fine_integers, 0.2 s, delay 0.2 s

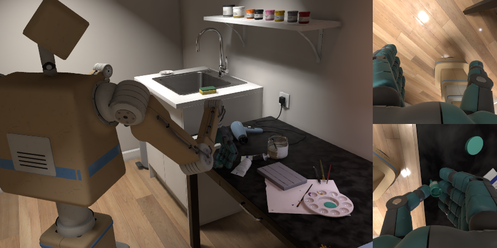R 582 -360 785, 7 -7 -100, 70 -71 9, 17, tips 0 -22 179, 43 21 183, 14 21 183, -14 21 183, -43 21 183. L 655 242 907, 0 0 -100, 0 -100 0, 156, tips 0 97 180, 43 -93 183, 14 -93 183, -14 -93 183, -43 -93 183. Camera -755 -709 1525, 87 33 -37, 33 -94 -5
58207,-36036,78466,28270,11561,575,1728,0,-2247,17931,4273,2061,18339,1424,2067,18341,-1424,2058,18338,-4273,2058,18338,65451,24190,90717,-31392,-4,36,15640,0,9662,18023,4273,-9338,18343,1424,-9338,18343,-1424,-9338,18343,-4273,-9338,18343

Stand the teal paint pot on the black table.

58192,-35976,78275,28269,11551,590,2023,0,-2352,17933,4273,2278,18348,1424,2283,18349,-1424,2276,18347,-4273,2276,18347,65475,24199,90711,-31402,-4,19,15640,0,9662,18022,4273,-9339,18343,1424,-9339,18343,-1424,-9339,18343,-4273,-9339,18343
